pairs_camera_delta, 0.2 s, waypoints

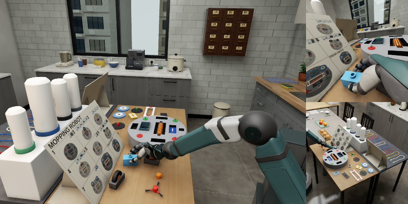R -103 271 931, -78 60 18, -7 -37 93, 35, tips 15 23 124, 24 72 126, 6 73 125. Base. Camera 1495, 2 -93 -37

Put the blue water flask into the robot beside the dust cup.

position x=+0 y=+0 z=+0 rotation rx=+1.4 ry=-1.4 rz=-12.9 grip=+2 thumb thumb_x=+0 thumb_y=-2 thumb_z=+0 index index_x=+0 index_y=+1 index_z=+1 middle middle_x=+0 middle_y=+0 middle_z=+0 | base forward=+1 left=+0 turn_left=+0.0
